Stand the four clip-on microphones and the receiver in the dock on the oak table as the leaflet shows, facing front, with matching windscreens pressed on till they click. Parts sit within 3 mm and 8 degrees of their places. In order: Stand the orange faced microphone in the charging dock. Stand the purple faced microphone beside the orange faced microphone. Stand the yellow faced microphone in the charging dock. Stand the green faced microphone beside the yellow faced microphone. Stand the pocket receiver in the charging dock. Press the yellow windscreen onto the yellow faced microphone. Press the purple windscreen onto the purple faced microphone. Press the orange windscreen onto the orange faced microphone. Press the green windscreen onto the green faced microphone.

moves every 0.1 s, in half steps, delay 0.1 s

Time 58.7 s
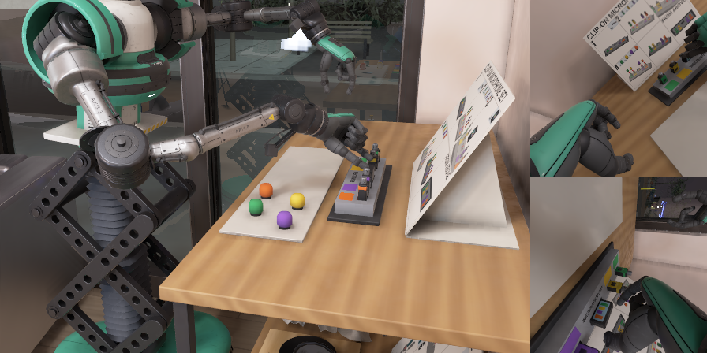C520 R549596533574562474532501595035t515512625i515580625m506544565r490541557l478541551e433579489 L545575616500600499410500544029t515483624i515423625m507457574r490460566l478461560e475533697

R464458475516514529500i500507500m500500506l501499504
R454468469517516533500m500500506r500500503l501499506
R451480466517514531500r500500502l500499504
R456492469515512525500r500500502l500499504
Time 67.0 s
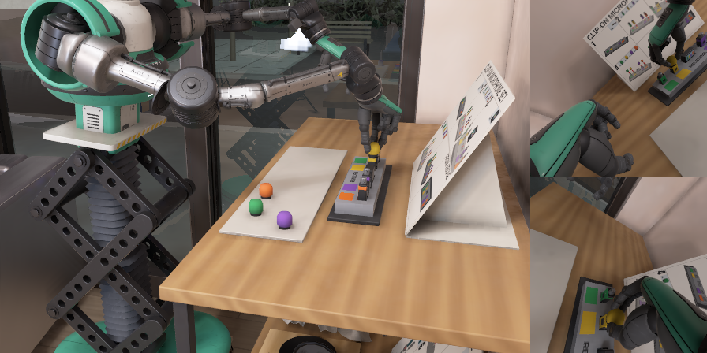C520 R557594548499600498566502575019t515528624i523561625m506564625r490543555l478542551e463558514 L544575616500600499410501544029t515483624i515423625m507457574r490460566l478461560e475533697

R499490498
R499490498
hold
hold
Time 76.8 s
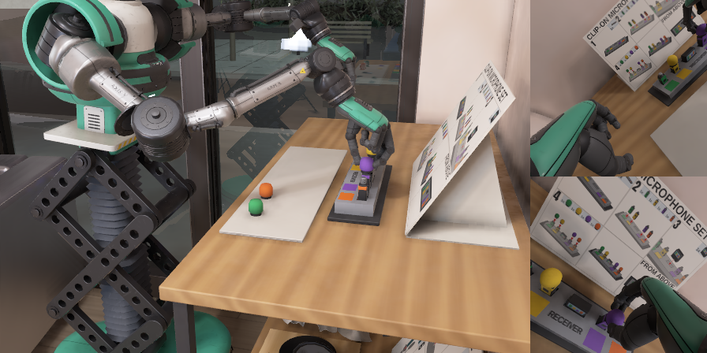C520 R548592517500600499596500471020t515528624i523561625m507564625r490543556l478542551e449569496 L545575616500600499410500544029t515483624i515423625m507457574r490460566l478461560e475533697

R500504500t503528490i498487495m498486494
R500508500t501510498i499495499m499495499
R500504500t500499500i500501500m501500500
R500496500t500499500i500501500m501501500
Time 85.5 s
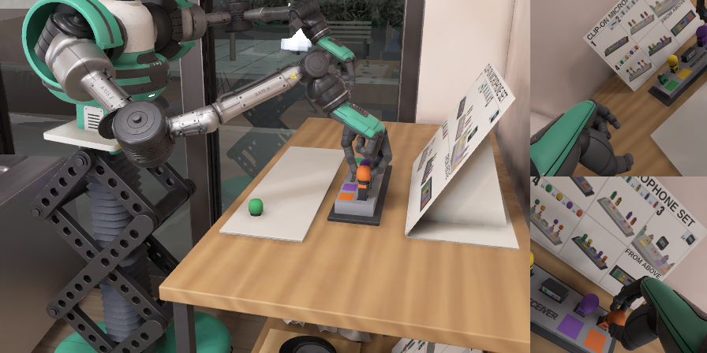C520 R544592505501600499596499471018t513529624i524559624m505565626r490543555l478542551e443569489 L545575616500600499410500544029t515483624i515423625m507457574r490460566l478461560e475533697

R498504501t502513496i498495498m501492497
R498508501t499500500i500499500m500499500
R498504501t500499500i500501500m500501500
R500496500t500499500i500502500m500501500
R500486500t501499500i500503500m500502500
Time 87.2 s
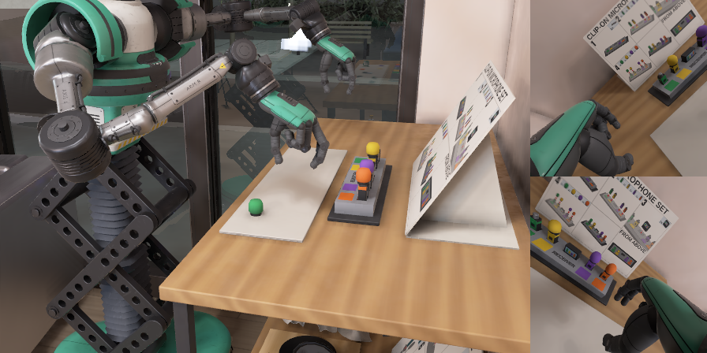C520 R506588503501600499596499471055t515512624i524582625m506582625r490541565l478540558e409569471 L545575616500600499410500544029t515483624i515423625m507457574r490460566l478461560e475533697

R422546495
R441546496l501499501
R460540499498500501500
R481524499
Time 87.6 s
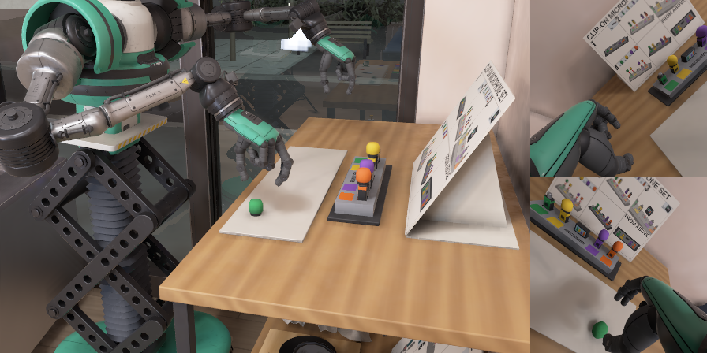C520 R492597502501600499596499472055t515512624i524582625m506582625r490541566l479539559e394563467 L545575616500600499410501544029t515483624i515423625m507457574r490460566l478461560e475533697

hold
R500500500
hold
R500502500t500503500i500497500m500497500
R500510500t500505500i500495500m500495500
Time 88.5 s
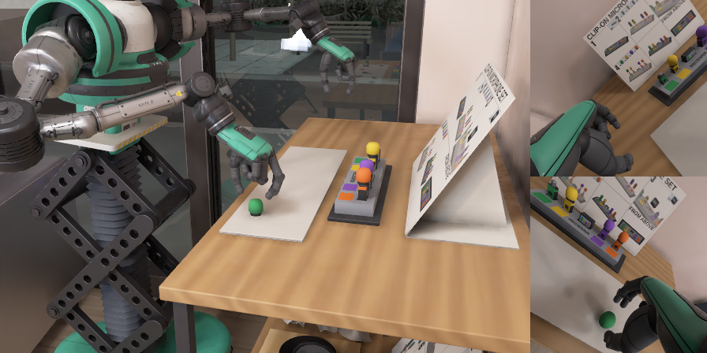C520 R491603502500600499596500472044t515517624i524576625m506576625r490541566l479539560e393563467 L545575616500600499410500544029t515483624i515423625m507457574r490460566l478461560e475533697

R500526500t500504500i500496500m500495500
R501518502i500496500m500495500
R500510500t500504500i500496500m500495500
R498506501t500504500i500496500m500495500
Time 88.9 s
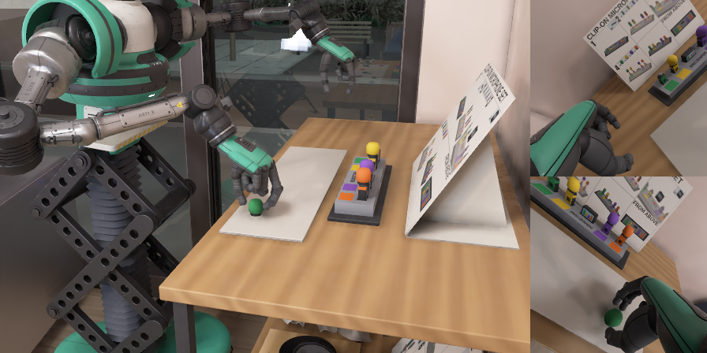C520 R491608502500600499596500472034t515521624i524571625m506569625r490541566l479539560e392564468 L545575616500600499410500544029t515483624i515423625m507457574r490460566l478461560e475533697

Rt500504500i500497500m500495500
Rt500504500i500497500m501495500
R500498500t500504500i500497500m501495500
Rt500499500i500497501m500500499
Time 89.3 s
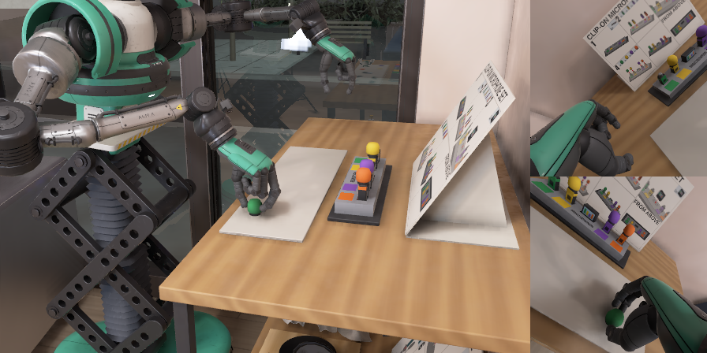C520 R491609502500600499596500472026t515525624i524567625m506564626r490541566l479539560e392564468 L545575616500600499410500544029t515483624i515423625m507457574r490460566l478461560e475533697

Ri500497500m500501499
R500496500i500496500
R502484501i500494500
R508468508
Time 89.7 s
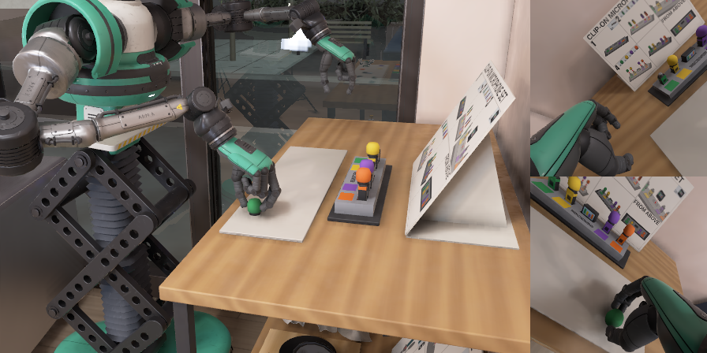C520 R491608502500600499596500472026t515523624i524563625m507565625r490541566l479539560e393564468 L545575616500600499410500544029t515483624i515423625m507457574r490460566l478461560e475533697

R527448524500498500500t500508499i500498499m500498499r500500499
R546434539t501518496i499496498m499494498r500500497l500500498
R564436553t502520495i499494497m499493497l501500497
R573444563t502518495i498491497m499492497r500500497
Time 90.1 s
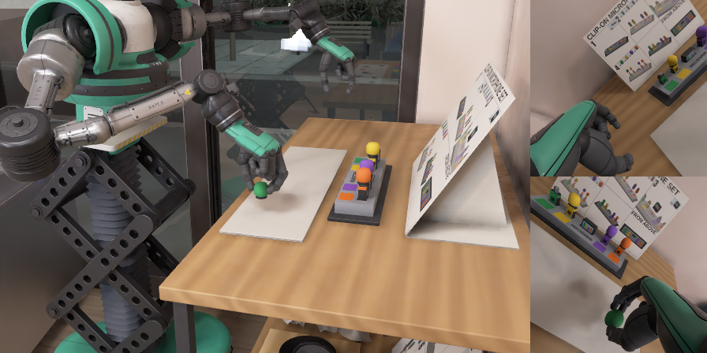C520 R497597508500600499596500472022t515527624i524563626m506564625r490541565l479539559e406571472 L545575616500600500410501544029t515483624i515423625m507457574r490460566l478461560e475533697

R579454569t502520494i498488496m500490496r500500497l501501497
R582460571t503523492i498487495m500488495r500500497
R584470572502500499500r500500497l500500498
R585474574t503527491i497486495m499487495r500500497l500500498
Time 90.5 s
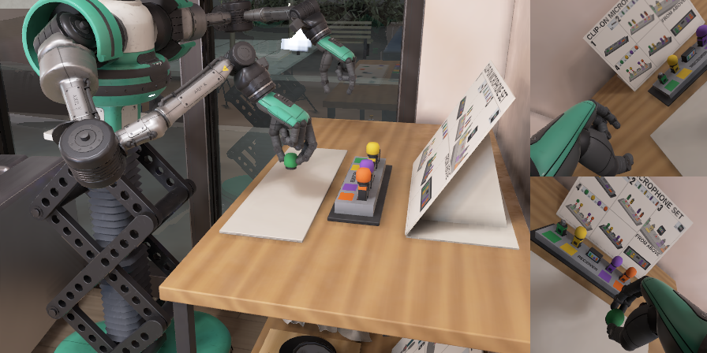C520 R514588521500600499596500472020t515527624i524562625m506564624r490541561l479540555e430575484 L545575616500600500410500544029t515483624i515423625m507457574r490460566l478461560e475533697

R585480574t503530489i497485495m499485494l500500498
R585484574t504533486i497483493m499484493r500501497l500501498
R585490574i497483493l500501498
R585494576
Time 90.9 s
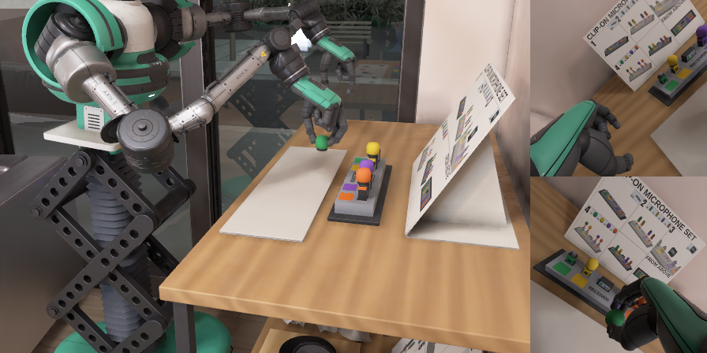C520 R531585536499600499596501472019t515528624i525560625m505564625r491541558l479540553e448572499 L545575616500600500410500544029t515483624i515423625m507457574r490460566l478461560e475533697

R587500576i496485494r499501499l500501499
R587504574
R582512571502500499500
R576516566t502531487m501483492r500501499
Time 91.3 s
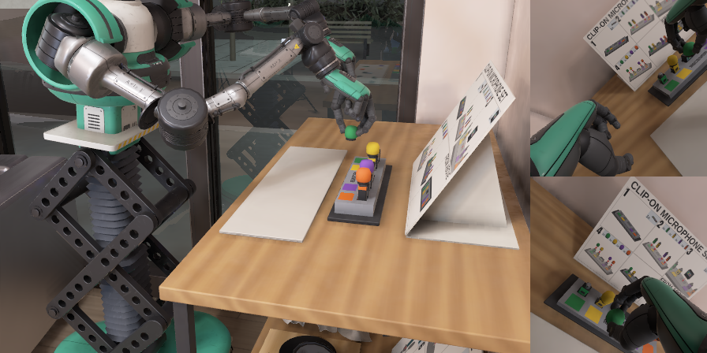C520 R549584551499600499596500472018t516529624i523560625m505564625r490542557l478541551e461564516 L545575616500600500410500544029t515483624i515423625m507457574r490460566l478461560e475533697

R560522554e531462558
R541520536e519466532
R521514515e509482510
hold
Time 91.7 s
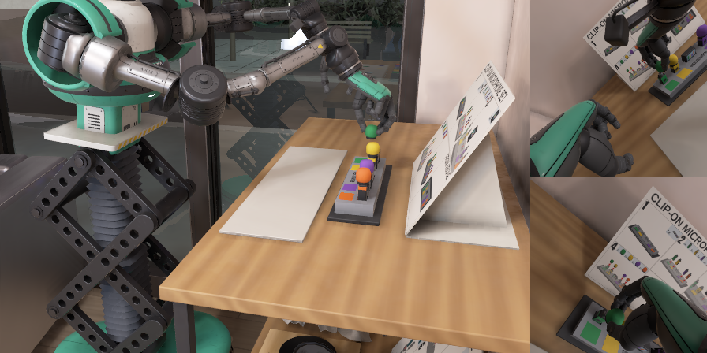C520 R560588561499600499596501472019t516529624i523560625m507564625r490543556l478541551e466557525 L545575616500600499410500544029t515483624i515423625m507457574r490460566l478461560e475533697

Rt501528489i498486495m499484493r500501499
Rt500521493i498490496m499487494l500501499
hold
R501504498t501522493
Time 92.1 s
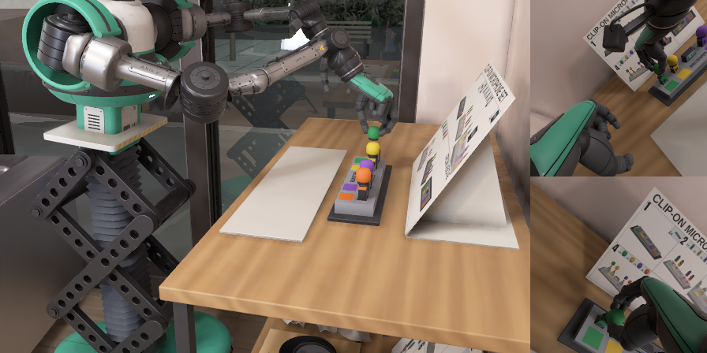C520 R561588561500600500596500472020t515528624i524561625m506564625r490543556l478542551e466558524 L545575616500600499410500544029t515483624i515423625m507457574r490460566l478461560e475533697

R503506497m500488495e501492496
R503506497e502488493
R503504497e502490493
R501508498
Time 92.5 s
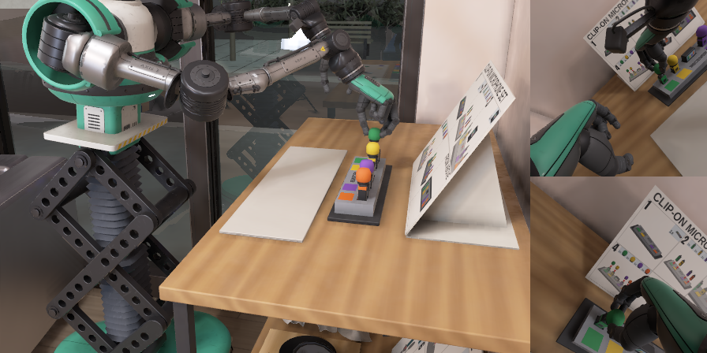C520 R561589561500600500596500472020t514527624i524561624m506564625r490543555l478542550e466556523 L545575616500600499410501544029t515483624i515423625m507457574r490460566l478461560e475533697

R501506498
R502510499
R500516500
R498522501
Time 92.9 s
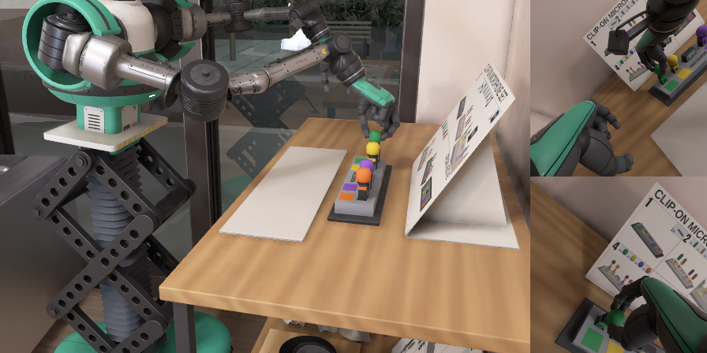C520 R562591560500600500596500472020t514527624i524561624m507564625r490543555l478542550e466557524 L545575616500600499410500544029t515483624i515423625m507457574r490460566l478461560e475533697

R500524500t503523493m499488495
R500526500
R498530499t503525492m499488495
R499530498t504529489i498488496m500486494
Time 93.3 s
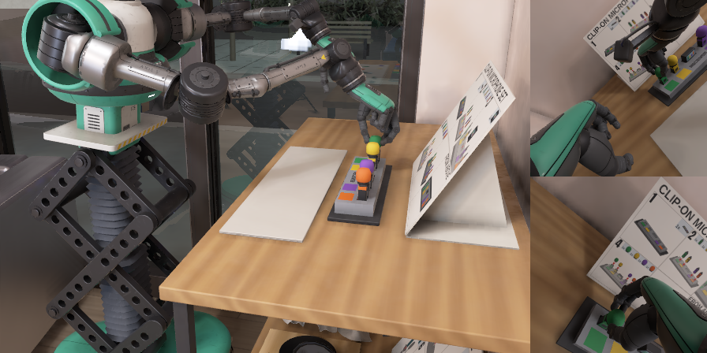C520 R562594560501600500596499472020t514527624i524560624m506563624r490543555l478542550e465558524 L544575616500600499410501544029t515483624i515423625m507457574r490460566l478461560e475533697

Rt504532487i498487495
R501516498t505534486i497486495m500485494
R499504496
R499496498t504533486
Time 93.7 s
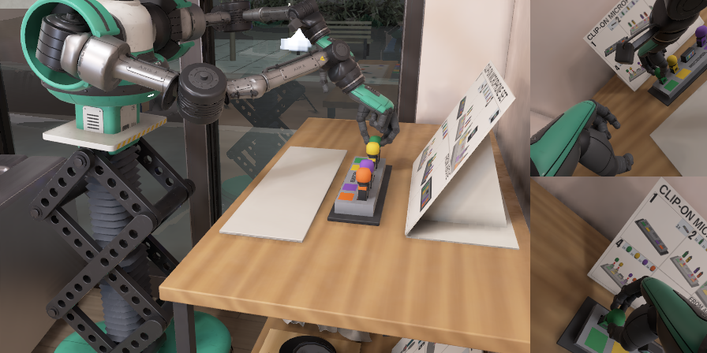C520 R562594560501600500596499472019t515528624i524560624m506564624r490543555l478542550e465558524 L544575616500600499410501544029t515483624i515423625m507457574r490460566l478461560e475533697

R499490498
R499490498
Rt503525491i498488496m500487495
R498496501t502522492i498489496m500488495
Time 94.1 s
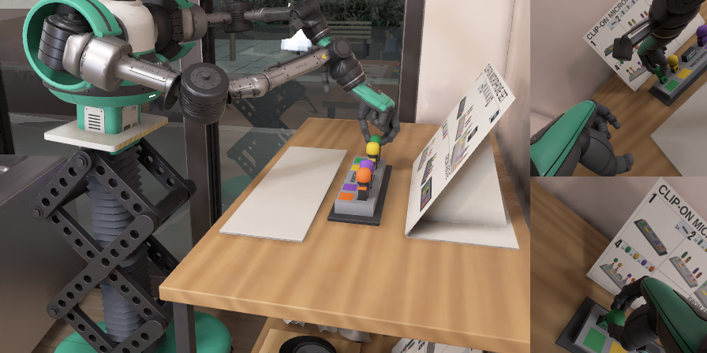C520 R562593560500600500596500472019t515529624i523561625m505564624r490543555l478542550e465558524 L545575616500600499410500544029t515483624i515423625m507457574r490460566l478461560e475533697

hold
hold
hold
R498504501t501512497i499495498m500494498
R498508501t500500501i500500501m500499500
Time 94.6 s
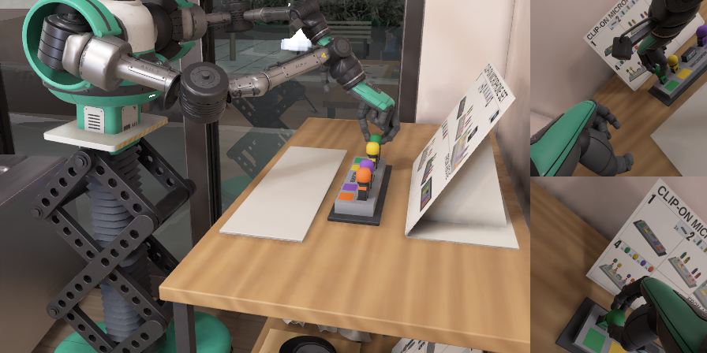C520 R562593560500600500596500472020t515528623i524561625m505564624r490543555l478542550e465558524 L545575616500600499410500544029t515483624i515423625m507457574r490460566l478461560e475533697

Rt500499500i500501500m500501500
R500496500t500499500i500502500m500502500
R499488498t500499499i500502499m500502500
R499476498t500498499i500503500m500503500
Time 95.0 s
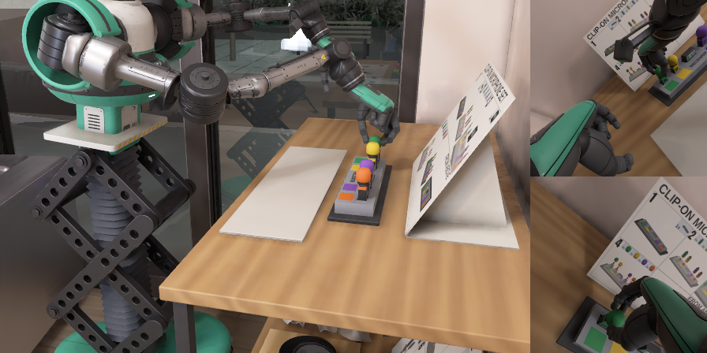C520 R562593560500600500596500472024t514525624i524563625m505566625r490543555l478542550e465558524 L545575616500600499410500544029t515483624i515423625m507457574r490460566l478461560e475533697

R496458499t500493500i500510500m500509500r500498504l500498503
R490440503t501490500i500514500m501512500l500499503
R481428505t501492501i500511501m501509501r500498507l500499504
R469424509m501504500r500500504l501497504e503474482
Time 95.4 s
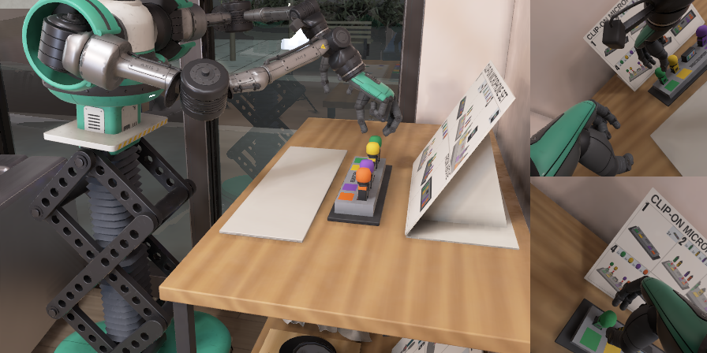C520 R560584560500600500596500472043t515518624i524575625m506576625r490541559l478541553e466554523 L545575616500600499410500544029t515483624i515423625m507457574r490460566l478461560e475533697

R455428510498500501500i500502500r500500503l501498504
R445434513r500500502l501499503
R434448518r500500502l500501503
R428458518r500500502l500500502e494496472
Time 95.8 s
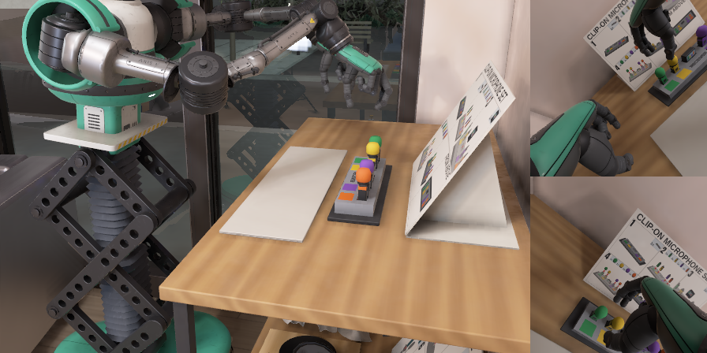C520 R551570563501600499596499471048t515515624i524578625m506578625r490541563l479539557e466552518 L545575616500600499410500544029t515483624i515423625m507457574r490460566l478461560e475533697

R436478518r500500502e493488469
R450492514e496484472
R471500508r500499501e498490484
hold
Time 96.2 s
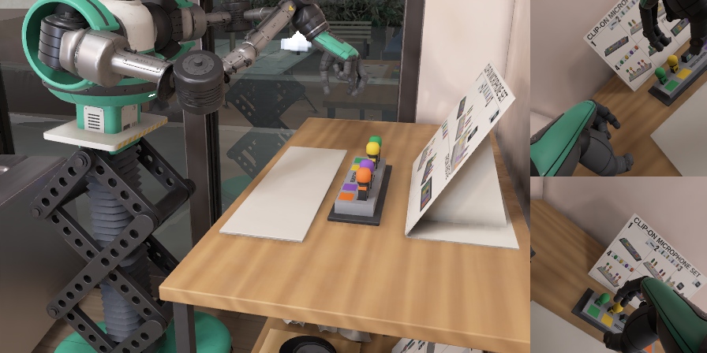C520 R539566567501600499596499471048t515515624i524578625m506578625r490541565l478539559e465550513 L545575616500600499410500544029t515483624i515423625m507457574r490460566l478461560e475533697

hold
hold
hold
hold
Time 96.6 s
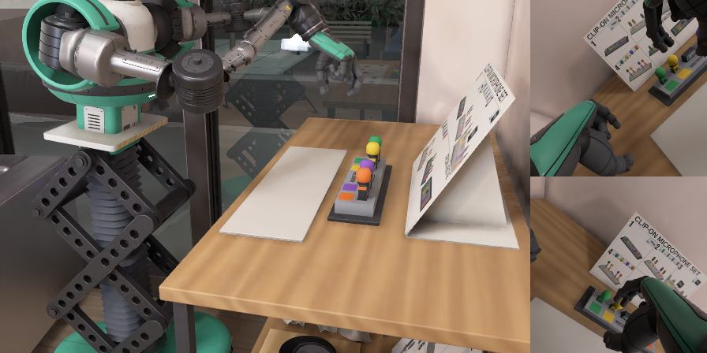C520 R539566567500600499596500471048t515515624i524578625m506578625r490540566l478539559e465550513 L545575616500600499410500544029t515483624i515423625m507457574r490460566l478461560e475533697

hold
hold
hold
hold
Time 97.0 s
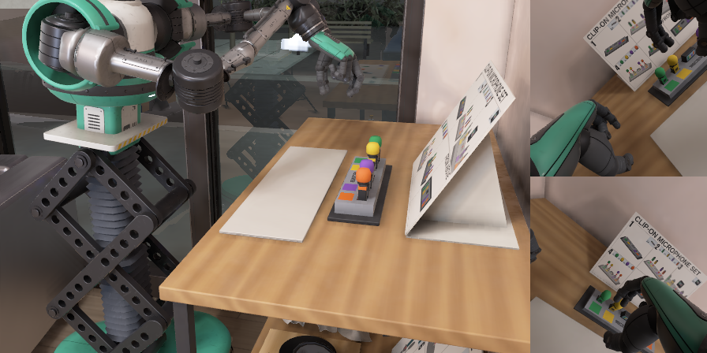C520 R539566567500600499596500471048t515515624i524578625m506578625r490540566l478539559e465550513 L545575616500600499410500544029t515483624i515423625m507457574r490460566l478461560e475533697

hold
hold
hold
hold
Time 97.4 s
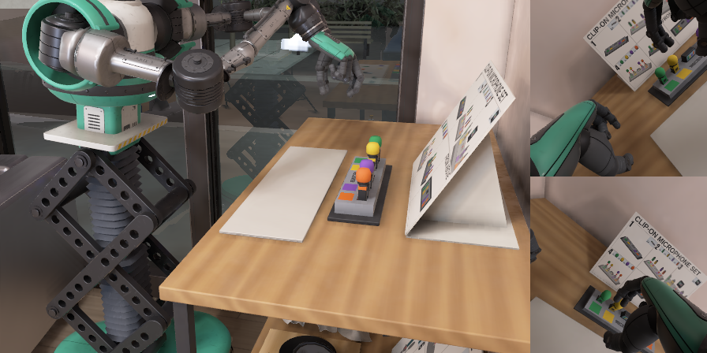C520 R539566567500600499596500471048t515515624i524578625m506578625r490540566l478539559e465550513 L545575616500600499410500544029t515483624i515423625m507457574r490460566l478461560e475533697

done
